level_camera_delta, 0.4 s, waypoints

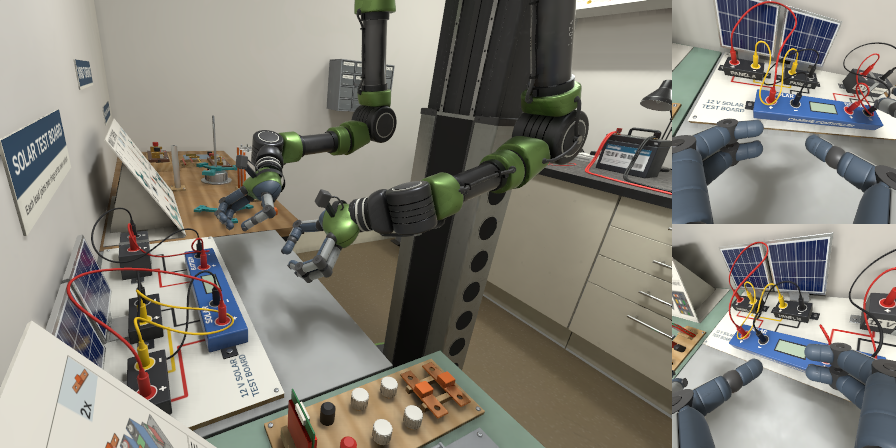R -186 281 643, -39 60 -70, -80 15 58, 40, tips 0 -29 129, 12 28 131, -12 28 131. L -63 296 543, -77 57 -27, -41 -13 90, 40, tips 0 29 129, 12 -28 131, -12 -28 130. Base. Camera 421, 3 37 93, 100 -8 0

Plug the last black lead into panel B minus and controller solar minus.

done
